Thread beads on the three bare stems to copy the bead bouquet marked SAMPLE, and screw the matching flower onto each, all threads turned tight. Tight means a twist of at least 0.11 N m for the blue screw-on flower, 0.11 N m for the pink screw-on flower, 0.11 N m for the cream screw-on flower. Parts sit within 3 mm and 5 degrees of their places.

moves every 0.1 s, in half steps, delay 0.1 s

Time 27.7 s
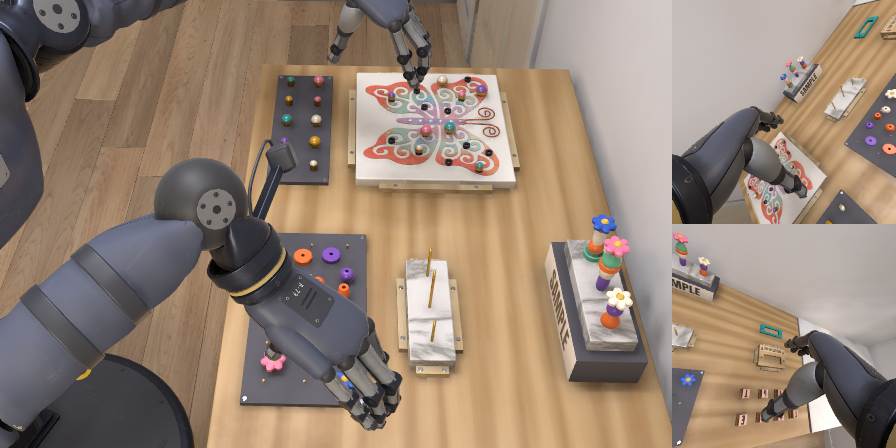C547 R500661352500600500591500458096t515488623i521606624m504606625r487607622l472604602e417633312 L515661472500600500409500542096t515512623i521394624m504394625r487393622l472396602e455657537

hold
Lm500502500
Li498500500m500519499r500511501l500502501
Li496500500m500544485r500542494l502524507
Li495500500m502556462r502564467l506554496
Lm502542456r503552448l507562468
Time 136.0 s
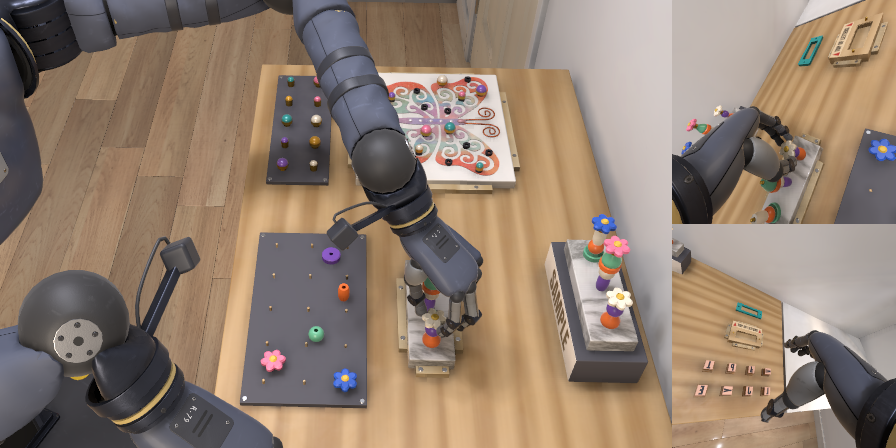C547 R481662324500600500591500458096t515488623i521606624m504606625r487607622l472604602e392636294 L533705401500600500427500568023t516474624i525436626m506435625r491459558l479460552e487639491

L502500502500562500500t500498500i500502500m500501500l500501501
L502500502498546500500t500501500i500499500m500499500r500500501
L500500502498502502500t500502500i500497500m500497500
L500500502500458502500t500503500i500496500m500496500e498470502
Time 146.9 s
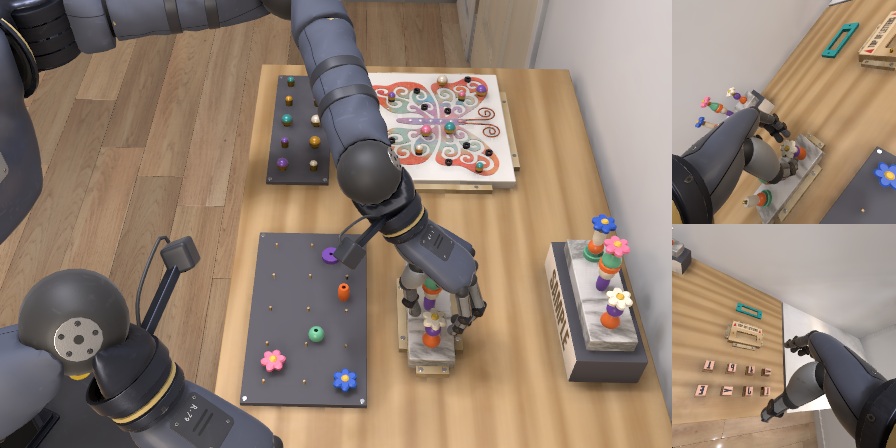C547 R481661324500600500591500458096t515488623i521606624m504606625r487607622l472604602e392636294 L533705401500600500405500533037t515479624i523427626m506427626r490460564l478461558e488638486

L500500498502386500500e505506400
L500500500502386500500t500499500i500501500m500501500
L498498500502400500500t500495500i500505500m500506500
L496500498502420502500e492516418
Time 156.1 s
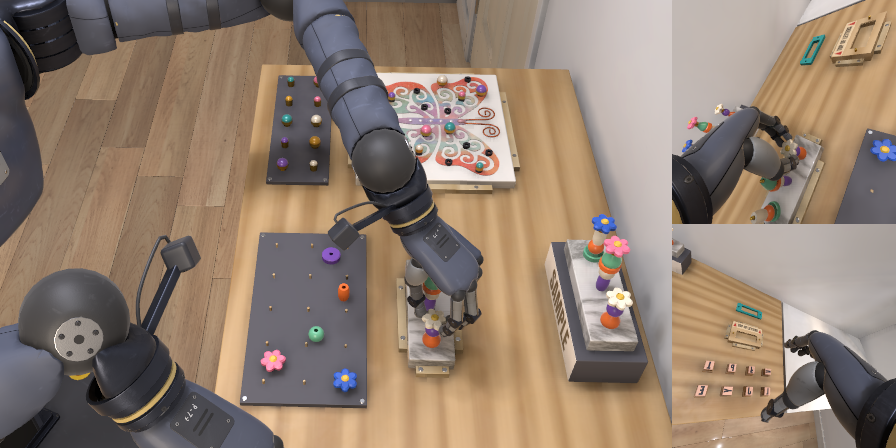C547 R481661324500600500591500458096t515488623i521606624m504606625r487607622l472604602e392635294 L533705401500600500424500566022t519473624i524434626m506437625r490458556l478459551e487642491

L498498498498514500500
hold
hold
L498498498500500500500t494489497i499507498m500504499
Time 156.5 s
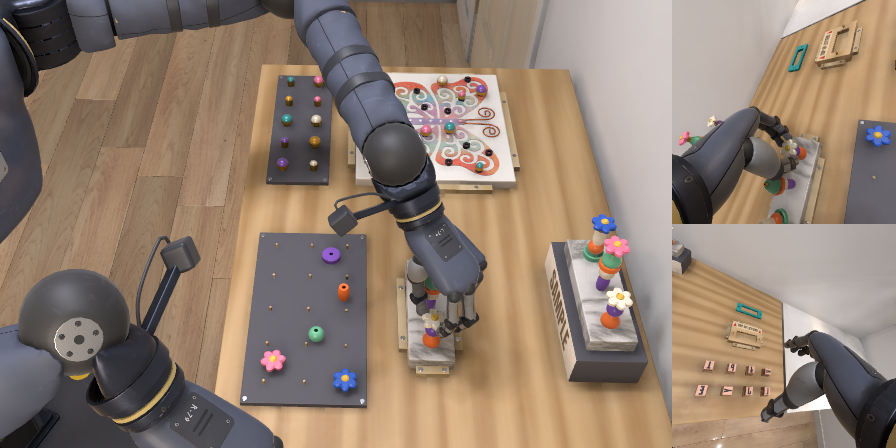C547 R481662324500600500591500458096t515488623i521606624m504606625r487607622l472604602e392635294 L533705401500600500433500574022t519473624i524434626m506437625r490457555l478458551e487641492

L498498500500496500500t497495499i500503499m500501499
Lt500501500i500499500m500499500
Lt500502500i500498500m500498500
Lt500503500i500497500m500497500
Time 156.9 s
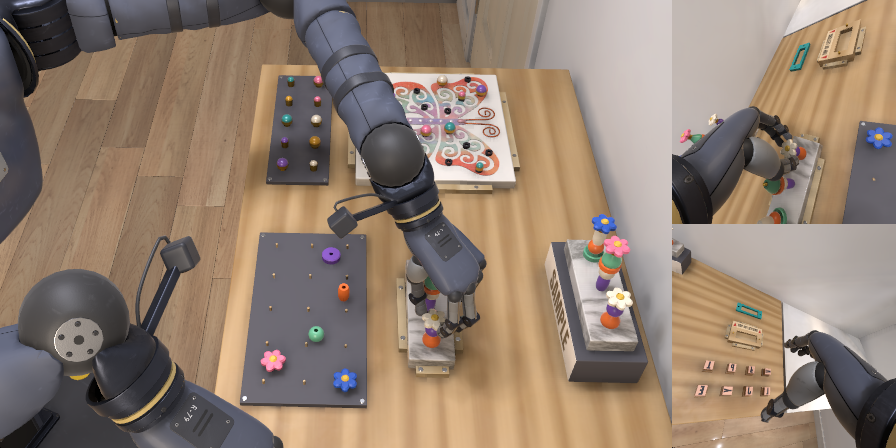C547 R481661324500600500591500458096t515488623i521606624m504606625r487607622l472604602e391635294 L533705401500600500431500573025t519474624i524433626m506435625r490457555l478458551e487641492

Lt500504500i500496500m500496500
L500500500t498506500i500494500m501492500r500501502l500501501
Lt497503500r500502506l501502505
Lm500496500r500501505l501503505
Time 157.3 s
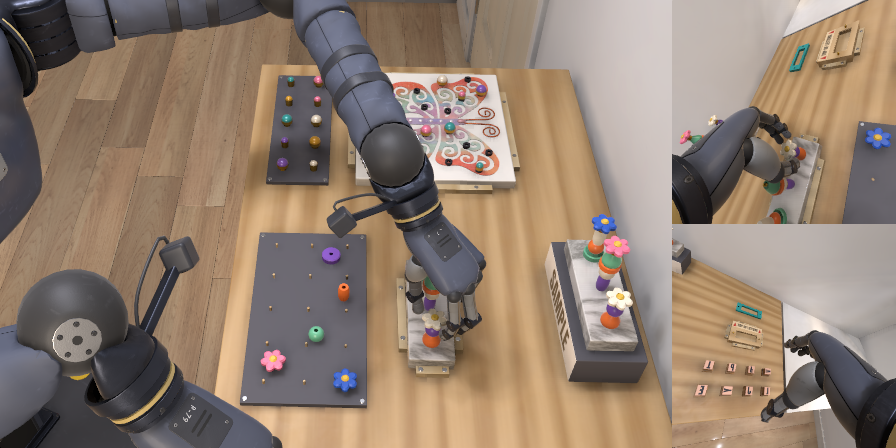C547 R481661324500600500591500458096t515488623i521606624m504606625r487607622l472604602e391635294 L533705401500600500432500573036t518479624i524428626m506429625r490458556l478459551e487641492

Re502508502 Lt498500500r500501507l501502506e500508502
L500486500l500500503
L498470500500498500500t499502500i500499500m500499500r500501504l500500503
L490464494500488500500
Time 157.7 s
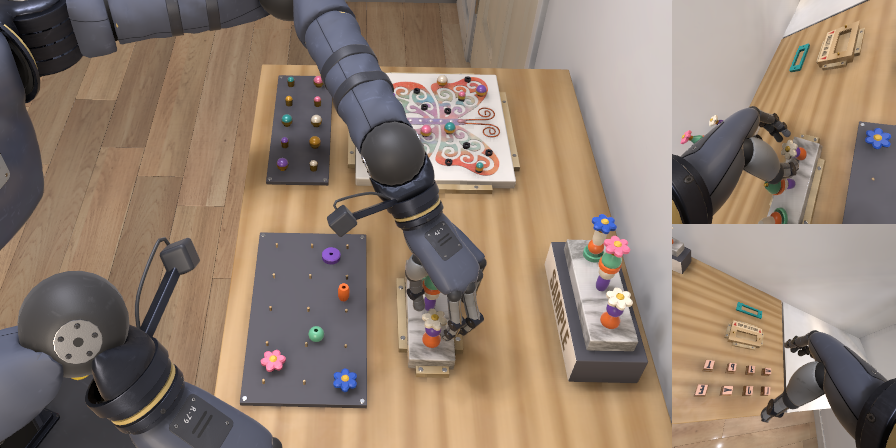C547 R481662324500600500591500458096t515488623i521606624m504606625r487607622l472604602e392636294 L533703401500600500431500573039t516480624i524426626m506426625r490460564l479461557e486642492

L477478489500476500500r500500502
L467488484500468500500l500500501
L463496480502464500500
L461500478502462500500
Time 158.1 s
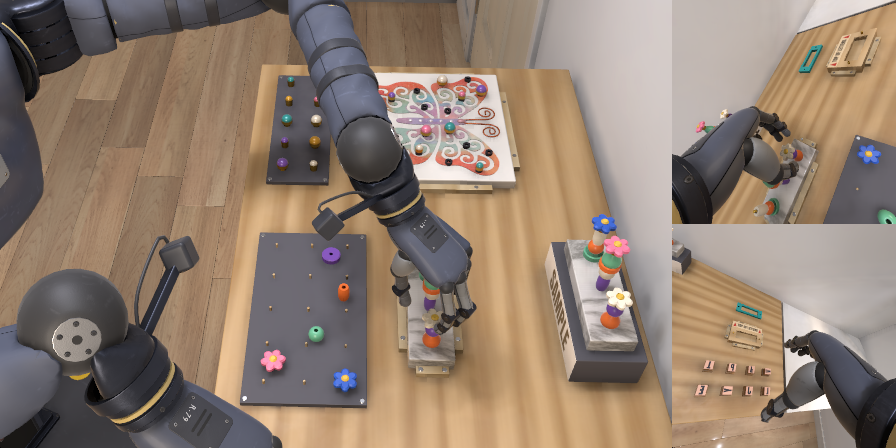C547 R481661324500600500591500458096t515488623i521606624m504606625r487607622l472604602e392636294 L528699399500600500419500559041t515481624i524425626m506425625r490460566l478461559e487639491

L459502478500462500500
L459506478500462500500e506490464
L461508480500464500500
L461510480500464500500
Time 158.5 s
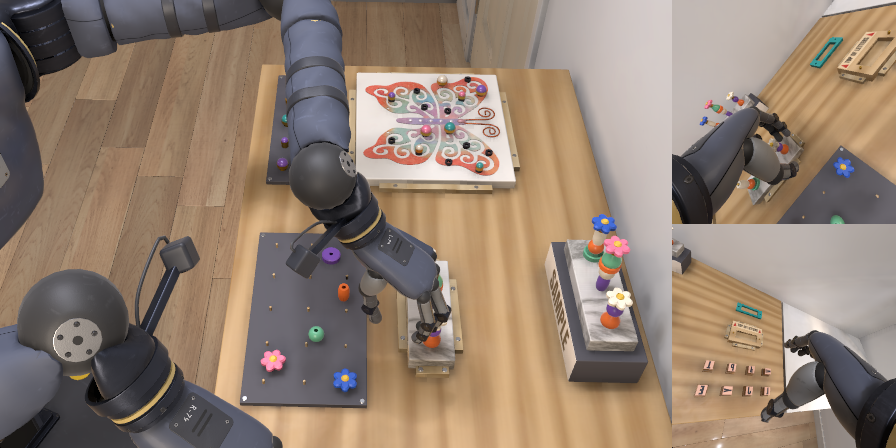C547 R481661324500600500591500458096t515488623i521606624m504606625r487607622l472604602e392636294 L520700394500600500406500534041t515481624i524425626m506425625r490460566l478461559e488638484

L461514480500462500500
L463516480500462500500
L463520480500462500500
L465524482502462500500
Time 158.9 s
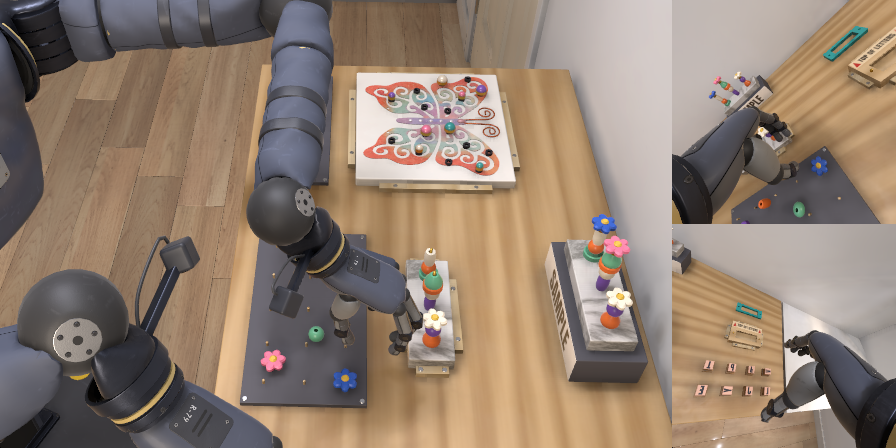C547 R481661324500600500591500458096t515488623i521606624m504606625r487607622l472604602e392636294 L512703390500600499400500507041t515481624i524425626m506425625r490460566l478461559e489639474

L469526483502464502500e499516446
Re500500500 L477526487500470502500e498512454
L484524493500476500500
L490520496500482500500
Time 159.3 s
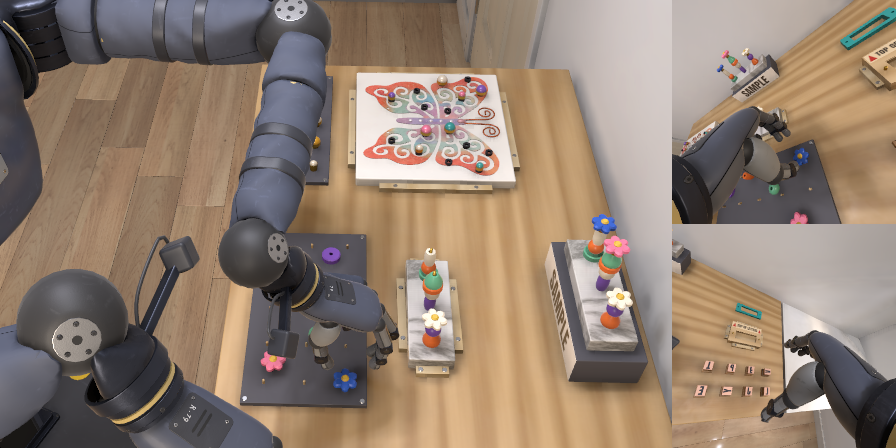C547 R481662324500600500591500458096t515488623i521606624m504606625r487607622l472604602e392635294 L506709387500600500401500483041t515481624i524425626m506425625r490460566l478461559e489642463

L496510496500488500500
hold
L498502500500498500500
hold
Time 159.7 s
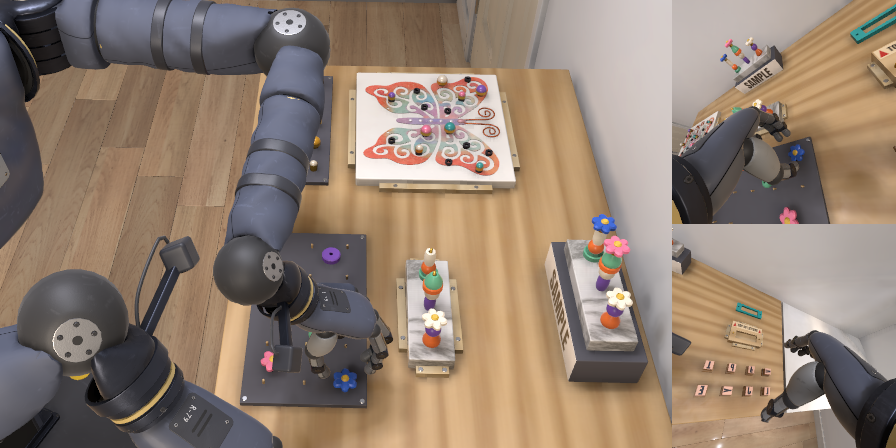C547 R481661324500600500591500458096t515488623i521606624m504606625r487607622l472604602e392636294 L505710387500600500403500476041t515481624i524425626m506425625r490460566l478461559e488644459

hold
hold
L498512500
L498524500
L498528500
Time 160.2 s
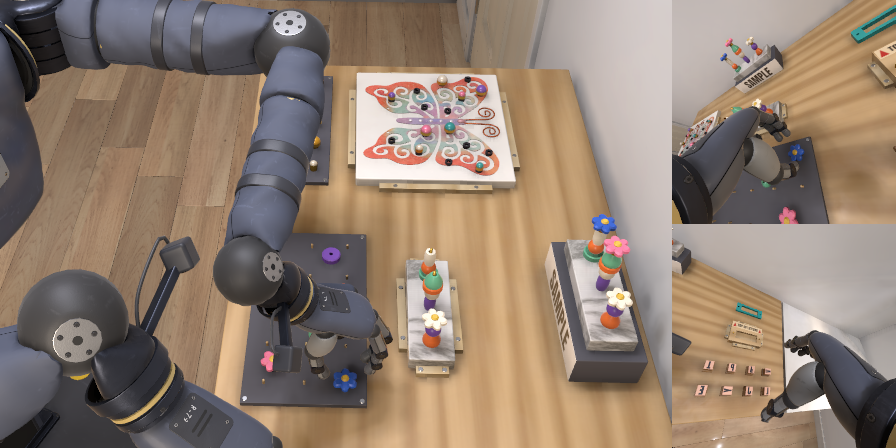C547 R481661324500600500591500458096t515488623i521606624m504606625r487607622l472604602e392636294 L505711387500600500403500475041t515481624i524425626m506425625r490460566l478461559e488645459

L500524500
L500518500
L500512500t500495500i499506500m500504500
L500506500m500505500
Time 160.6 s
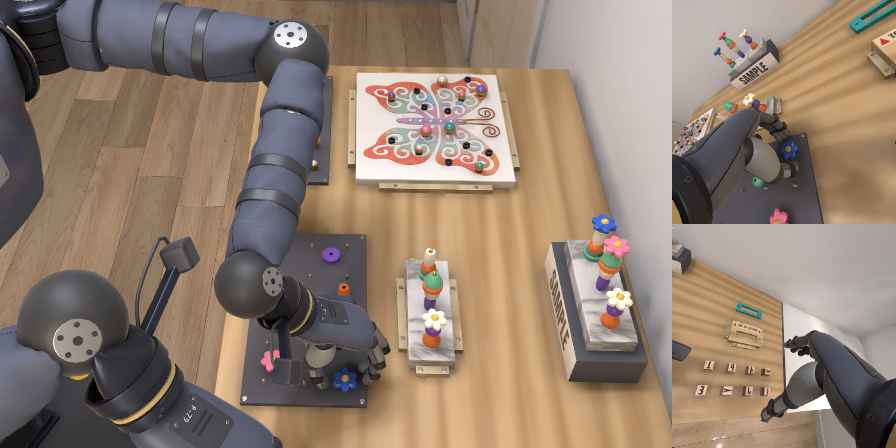C547 R481661324500600500591500458096t515488623i521606624m504606625r487607622l472604602e392636294 L504717386500600500403500475041t515481624i524425626m506425625r490460566l478461559e488648458

L500504502t500495500i500507500m500505500
Lt500496500i500506500m500505500
Lt500496500i500506500m500505500
L500500500t500496500i500507500m500505500
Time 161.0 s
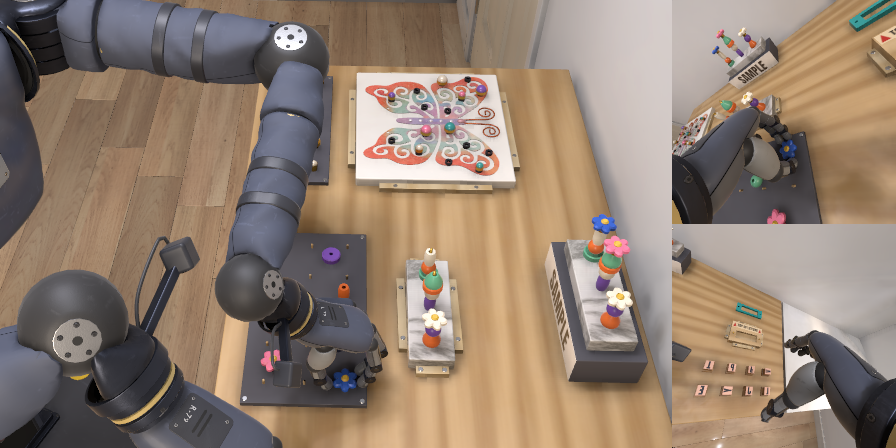C547 R481661324500600500591500458096t515488623i521606624m504606625r487607622l472604602e392636294 L504718387500600500403500475029t515476624i524433626m506431625r490460566l478461559e488649458

Lt499500500i500502499m500505500
Lm500506500
L498494500t500493499i499505499m500502499r500500499
L498484500500498500500t501487497i499508498m500503498r500500497l501500498
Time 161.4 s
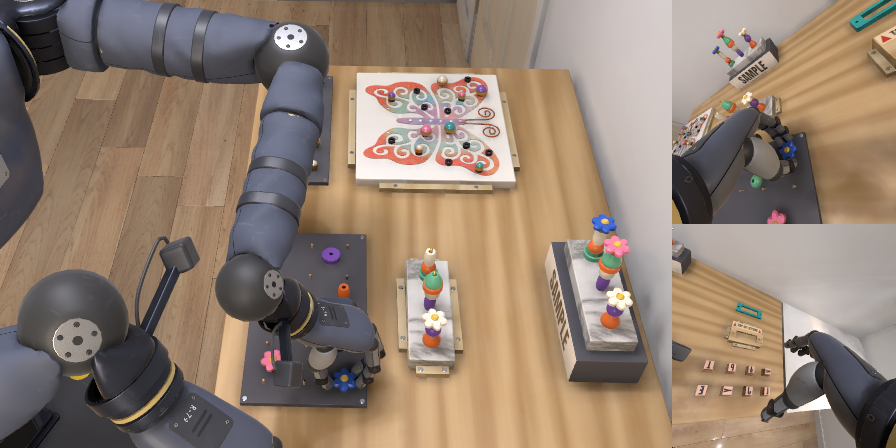C547 R481661324500600500591500458096t515488623i521606624m504606625r487607622l472604602e392636294 L505718387500600500403500475026t515476625i524435626m506436626r490460566l478461559e488649458

L500468502500494500500t502483496i499510498m500505497
L504454506500488500500t501488497i499508498m500504498r500500497l501499497e502472498
L513446519500480500500r500500497
L524444535500472500500l501500498
